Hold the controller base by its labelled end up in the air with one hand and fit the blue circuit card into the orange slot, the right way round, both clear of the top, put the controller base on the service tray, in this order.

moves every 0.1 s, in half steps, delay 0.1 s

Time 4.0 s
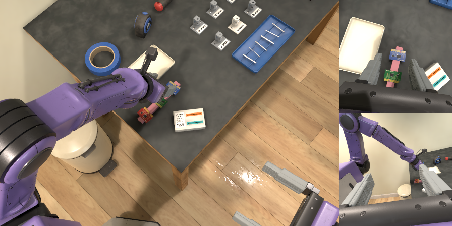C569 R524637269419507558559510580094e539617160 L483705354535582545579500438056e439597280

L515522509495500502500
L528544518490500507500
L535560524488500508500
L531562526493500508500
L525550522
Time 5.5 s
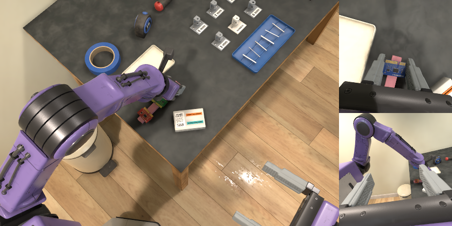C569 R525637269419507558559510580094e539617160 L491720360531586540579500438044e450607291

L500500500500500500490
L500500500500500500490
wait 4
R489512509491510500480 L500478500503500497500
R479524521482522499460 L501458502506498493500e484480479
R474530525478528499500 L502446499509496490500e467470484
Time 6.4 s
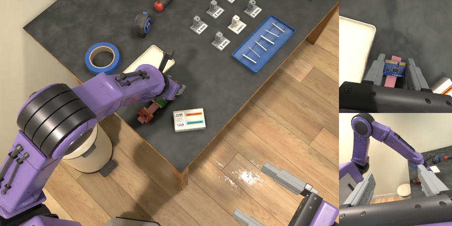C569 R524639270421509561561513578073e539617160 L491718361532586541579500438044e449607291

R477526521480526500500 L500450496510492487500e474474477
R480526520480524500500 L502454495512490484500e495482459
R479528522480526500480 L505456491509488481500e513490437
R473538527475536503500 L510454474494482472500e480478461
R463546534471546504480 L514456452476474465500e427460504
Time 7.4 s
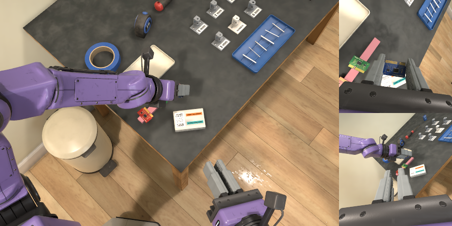C569 R510656285467535588591538519014e524603159 L494699346549580535587459473044e422594292

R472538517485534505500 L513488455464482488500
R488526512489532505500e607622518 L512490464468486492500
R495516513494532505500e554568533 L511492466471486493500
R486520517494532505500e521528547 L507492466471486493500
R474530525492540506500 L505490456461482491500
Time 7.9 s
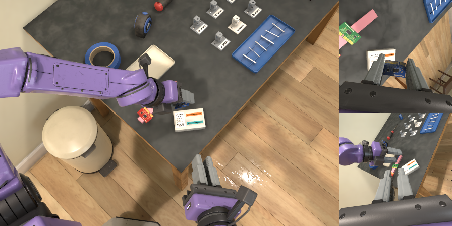C569 R505664289490544589590542490014e542622164 L497696336552583520585448498044e405599306

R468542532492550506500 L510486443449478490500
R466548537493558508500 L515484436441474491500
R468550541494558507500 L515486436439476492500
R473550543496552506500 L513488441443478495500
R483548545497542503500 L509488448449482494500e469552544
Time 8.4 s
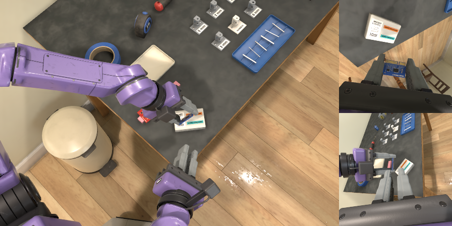C569 R498674297522549584576545454014e538619186 L499693323556583496579449534044e396607315

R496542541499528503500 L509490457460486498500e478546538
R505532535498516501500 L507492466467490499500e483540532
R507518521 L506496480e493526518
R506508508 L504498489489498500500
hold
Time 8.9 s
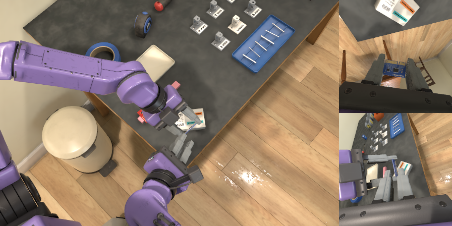C569 R498681305535551579567545441014e529618204 L501692315557579479575460554044e392616322

L499500498500500500500
hold
R500500500
R501500502
R505506515497500499500
R509516531496502495500
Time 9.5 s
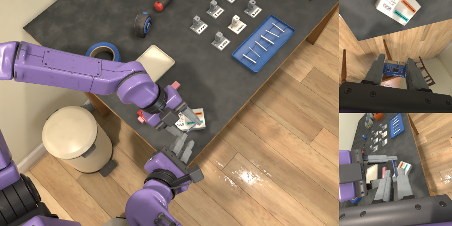C569 R498681305535551579567545441014e529619204 L501692315557579479575461554044e392617323

R514522540496502495500
R515522537497500497500
R513518529
R512514521
R506510513
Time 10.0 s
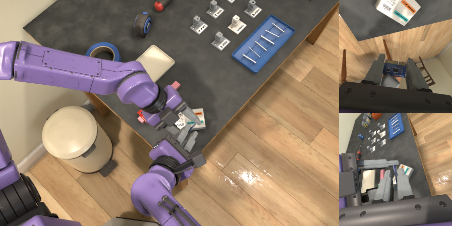C569 R501685312537552577567542439014e528622210 L501692315557579479575461554044e392617323

hold
hold
hold
R501498497500500500486
hold
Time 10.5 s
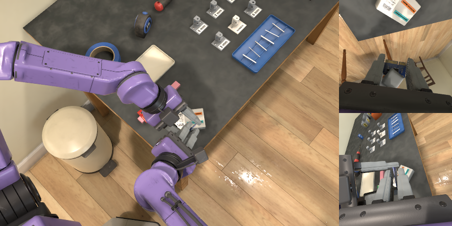C569 R501687314537552577567542439014e528623211 L501692315557579479575461554044e392617323

hold
R500500500
L500498500499498498500
hold
L500498500
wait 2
L500500500499498498510
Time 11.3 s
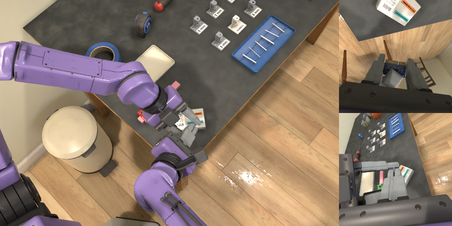C569 R501687314537552577568541440002e528623211 L501692315556580479575461553044e392616322

hold
hold
hold
L493490503
L479468507e459522505
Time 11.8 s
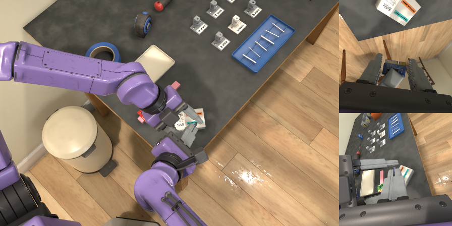C569 R502687314537552577567542439001e528623211 L501692315557579479574461554054e392616322

L463452515504506498500e432544511
L451446522513516494500e413592526
R501498502498494495500 L450460531526528490500e420628536
R504498505491484489500 L464486536537538485500e439638536
R508496507486470482500 L475508537545544484524e460618524
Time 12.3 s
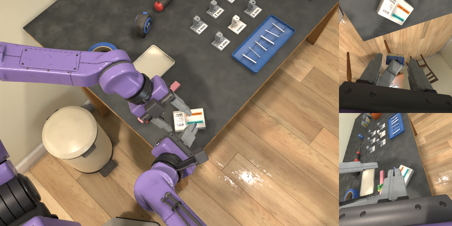C569 R501687314536552577568541440001e528623211 L493683319558579480577454545054e378631326

R510494507480458476500 L483522536550546484500e475598513
R513492505479452472500 L485524531551546486500e476586506
R511490506477446469500 L484524529551546486500e483574501
R512490508479444468500 L484524527552546488500
R510490509483440468500 L487524525552546490500
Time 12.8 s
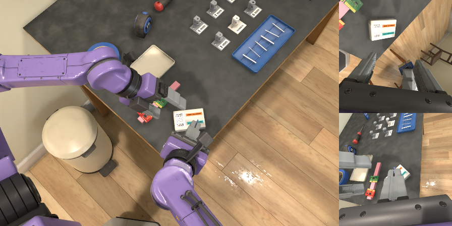C569 R504685315522558578590519460001e530621205 L488686326563577487577437495078e371654330

R512490508486440469500 L489524520552546490500
R512490508488438468500 L490524513552546490500
R512490508490438467500 L491524509552544490500
R510490509492436468500 L492524506552544490500
R510490507497436469500 L495524502553544492500
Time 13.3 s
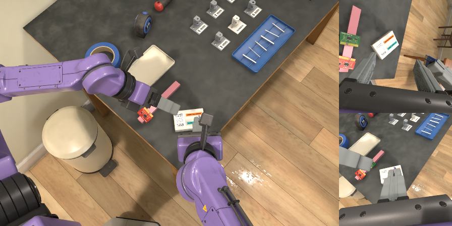C569 R506683317501565576599491506001e532619201 L486692331566575495560443444078e367664328

R512490508500436470500 L496524500554544493500
R513492505502436471500 L496524495555544495500
R511490506505434472500 L498528495553542496500
R511490506507434473500 L499532494551540497500
R511490506510434474500 L502538495548536498500
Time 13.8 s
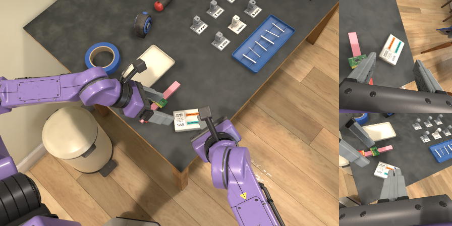C569 R509681319480568571580470552001e541631200 L485697331571571502531472409078e363672324

R511490506513436475500 L505542496539530498500
R511488506515438476500 L510546498528520499500
R509490505516442477500 L511542500515512500500
R509490505516448482500 L508526499
R508492503513456485500
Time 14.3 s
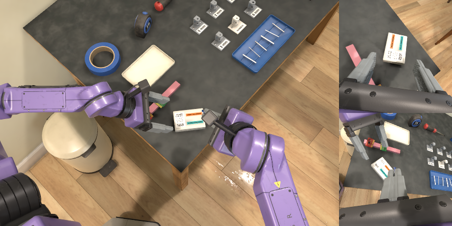C569 R512678320460568562539451578001e544644203 L486707330573568507510499400078e362673323

R505492502512464488500
R505496502509476491500
R503498501 L498500501
R500500500502496499500
hold
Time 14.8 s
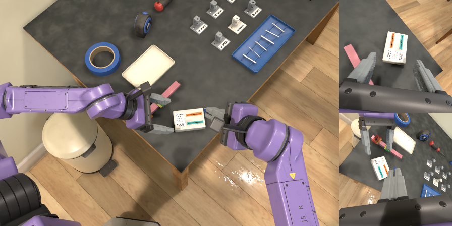C569 R513677321451566556514442580001e543648206 L487708330573569506509500400078e363672324

hold
hold
L522518501502500499500
L541536504
L553548505502500499500
L548546505e576400543
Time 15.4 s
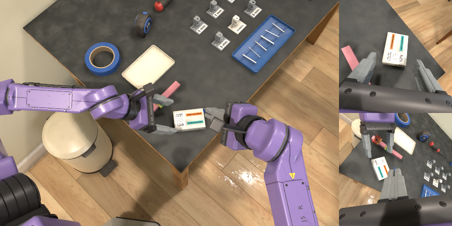C569 R512677321451566556514442580001e543648206 L490711330573568507509500400078e366666327

R502500499 L540538502
L530528500
L520516500
hold
hold
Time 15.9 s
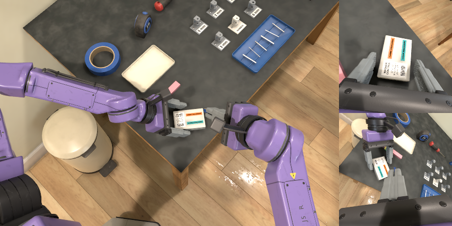C569 R513677321451566556514442580001e543648206 L498719331573568507509500400078e381650334

hold
L499498498500500500460
L500500500500500500460
L500500500500500500460
L500500500500500500490
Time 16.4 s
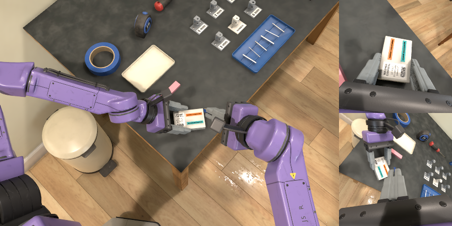C569 R513677321451566556514442580001e543648206 L499719331573568507509500400059e381650334

L500496500500500500490
L500482500500500500490
L500462500
L501442497504502500500
L503428497511504500500
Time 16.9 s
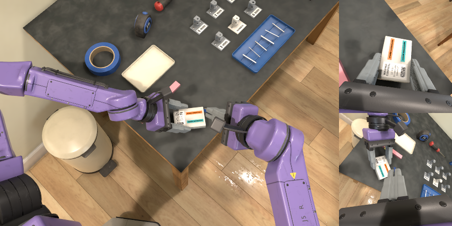C569 R513677321451566556514442580001e543648206 L499715331573568507509500400060e380650334

L509426496520508500500
L513432494528510499500
L515444493535514500500
L516454493538514501500
L516462493538516501500
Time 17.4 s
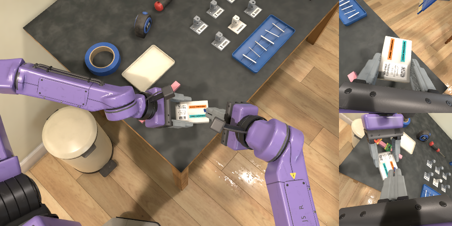C569 R513677321451566556514442580001e543648206 L501700330574566514502519402060e379646332

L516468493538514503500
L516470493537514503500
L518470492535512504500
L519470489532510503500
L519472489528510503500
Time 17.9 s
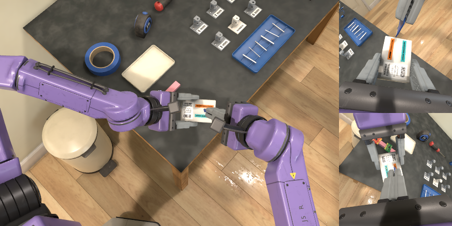C569 R513677321451566556514442580001e543648206 L505693328575562525491547412060e384638332

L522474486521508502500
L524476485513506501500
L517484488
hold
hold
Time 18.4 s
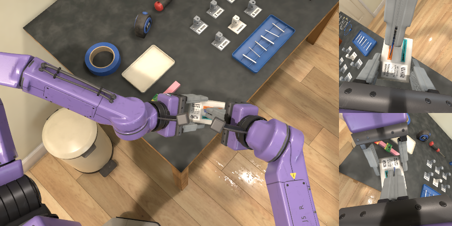C569 R513677321451566556514442580001e543648206 L509688325575559529486557419060e391630331

hold
R497502503498502495500
R498506505495506489500
R496506506493508485500
R496508506492510488500 L500500500
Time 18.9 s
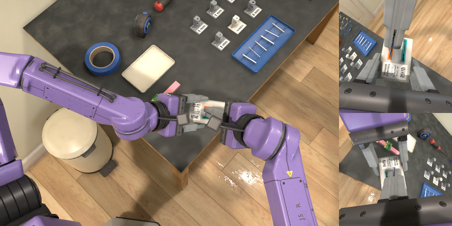C569 R513678321455569556513443581001e542647207 L509688325575559529486557419060e391630331

R498506505
R501508506498504496500
R502508505
R502508505
R502506504
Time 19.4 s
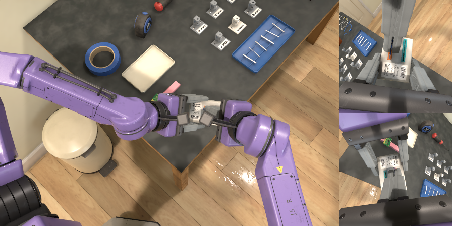C569 R513680323460573556514445582001e540644208 L509688325575559529486557419060e391630331

R503504503 L500498500502500499500
R507504501499500498500
R507504501
R506508504498502496500
R502510505499504494500
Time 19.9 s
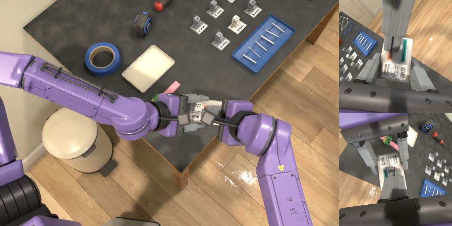C569 R513680323460573555514445582001e540645209 L509689326575559530486558419060e391630331

R501512508499506492500
R500516509499506492500
R500516511500504496500
R502518510500500500500
R502516510
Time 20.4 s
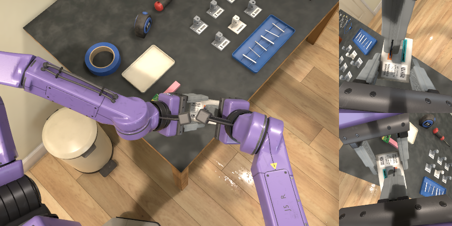C569 R513682325465575556514445582001e539644210 L509689326574560530487557419060e392629331

hold
R501506502
R498498496501502497500
R497492493
R496490491
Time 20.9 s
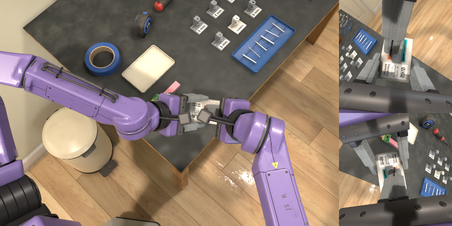C569 R513682325464575556513445582001e539644210 L509689326574560530487557419060e392629331

R497492493
R498496496500500500500
hold
hold
R499500498500500500515
R499498498
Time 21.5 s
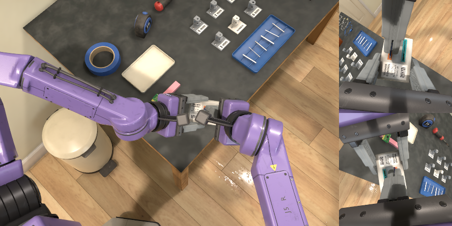C569 R513681324465575556514445582001e539643209 L509688325575559529486558420060e391630331

R504486489e502484490
R511472480
R518454466
R521444458499500503529 L496500502498498501500
R525430449 L487502515494492501500
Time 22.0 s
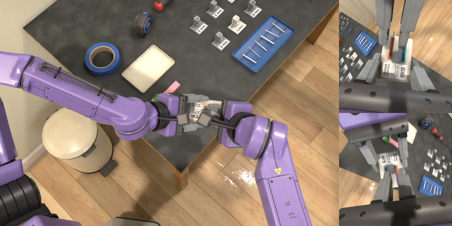C569 R515677321465575556514445582016e540640206 L509688326575559529486558419060e391630331

R530426445 L473504532487484499500
R528426446 L455504551479472498500
R526434451 L444506565472464497500
R521446460 L432508579468456497500e426586502
R517458470 L425512591464450494500e428616500
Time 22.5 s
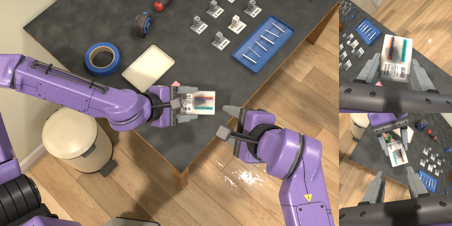C569 R521661309465575556514445582045e544633195 L502689334571562533499548412060e383635331

R510476483 L416516597463446495500e429626492
L412516601464442492500
L410514602465440491500
L413516600467440491500
L418528596470442492500
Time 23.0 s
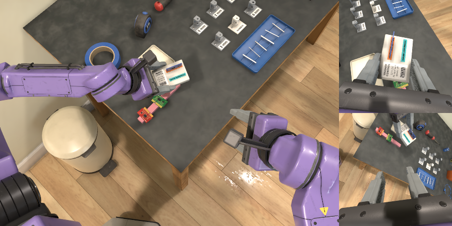C569 R523655305465575556514445582045e544631192 L484692356559569541539520410060e368661329

L424540589474446492500
L439558569482456493500
L458566547487470495500
L478566523495482498500
R502500499 L489554509497492499500
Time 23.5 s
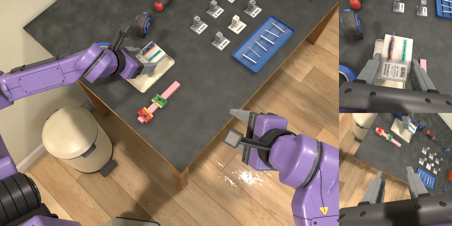C569 R523656305465575556514445582045e544631192 L469703374547575547570501429060e363673324

L496532502e497498497
L498514501e497494499
Le501492502
hold
hold
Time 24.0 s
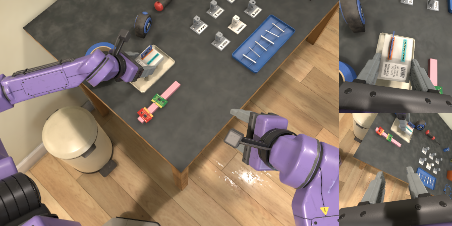C569 R523656305465575556514445582045e544631192 L468710375545575548573500431060e363673324

L501518497
L501538497501500502500
L501548497
L501538497
L501522497
